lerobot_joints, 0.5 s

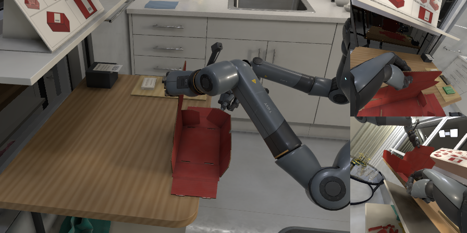R joints -12 22 16 109 95 -70 -72, 477 -260 769, 37 52 -77, 44 63 64, 0, tips 35 77 95, 29 110 121, 6 40 65, -13 37 59. L joints 34 31 -18 112 54 -65 66, 623 33 1026, -2 -82 -57, -100 0 4, 0, tips 18 -44 121, 24 -57 124, 6 -59 124, -14 -60 121. Torso joints 586. Base. Camera 529 997 1487, 10 -85 -51, -99 -12 1
{"right_j1.pos": -11.6, "right_j2.pos": 21.5, "right_j3.pos": 16.2, "right_j4.pos": 108.5, "right_j5.pos": 95.0, "right_j6.pos": -70.2, "right_j7.pos": -71.8, "right_grip.pos": 0, "right_thumb_x.pos": 35.0, "right_thumb_y.pos": 77.5, "right_thumb_z.pos": 94.5, "right_index_x.pos": 29.5, "right_index_y.pos": 109.7, "right_index_z.pos": 120.9, "right_middle_x.pos": 5.6, "right_middle_y.pos": 40.1, "right_middle_z.pos": 64.9, "right_ring_x.pos": -13.0, "right_ring_y.pos": 37.1, "right_ring_z.pos": 59.1, "left_j1.pos": 33.7, "left_j2.pos": 31.2, "left_j3.pos": -17.8, "left_j4.pos": 112.3, "left_j5.pos": 53.9, "left_j6.pos": -65.1, "left_j7.pos": 66.2, "left_grip.pos": 0, "left_thumb_x.pos": 17.7, "left_thumb_y.pos": -44.2, "left_thumb_z.pos": 120.6, "left_index_x.pos": 24.5, "left_index_y.pos": -57.5, "left_index_z.pos": 123.6, "left_middle_x.pos": 5.6, "left_middle_y.pos": -58.9, "left_middle_z.pos": 124.0, "left_ring_x.pos": -13.8, "left_ring_y.pos": -60.4, "left_ring_z.pos": 120.5, "t1.pos": 586.3, "forward.pos": 0.0, "left.pos": 0.0, "turn_left.pos": 0.0}

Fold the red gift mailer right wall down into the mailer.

{"right_j1.pos": -15.9, "right_j2.pos": 11.7, "right_j3.pos": 21.0, "right_j4.pos": 97.6, "right_j5.pos": 112.0, "right_j6.pos": -69.7, "right_j7.pos": -94.4, "right_grip.pos": 0, "right_thumb_x.pos": 35.0, "right_thumb_y.pos": 77.6, "right_thumb_z.pos": 94.5, "right_index_x.pos": 29.6, "right_index_y.pos": 110.4, "right_index_z.pos": 121.0, "right_middle_x.pos": 5.6, "right_middle_y.pos": 39.8, "right_middle_z.pos": 64.9, "right_ring_x.pos": -13.1, "right_ring_y.pos": 37.2, "right_ring_z.pos": 59.1, "left_j1.pos": 33.7, "left_j2.pos": 31.1, "left_j3.pos": -18.2, "left_j4.pos": 111.7, "left_j5.pos": 53.9, "left_j6.pos": -65.3, "left_j7.pos": 66.2, "left_grip.pos": 0, "left_thumb_x.pos": 19.7, "left_thumb_y.pos": -65.2, "left_thumb_z.pos": 110.6, "left_index_x.pos": 23.5, "left_index_y.pos": -43.1, "left_index_z.pos": 117.3, "left_middle_x.pos": 5.6, "left_middle_y.pos": -50.0, "left_middle_z.pos": 120.1, "left_ring_x.pos": -13.8, "left_ring_y.pos": -58.4, "left_ring_z.pos": 120.5, "t1.pos": 585.3, "forward.pos": 0.0, "left.pos": 0.0, "turn_left.pos": 0.0}
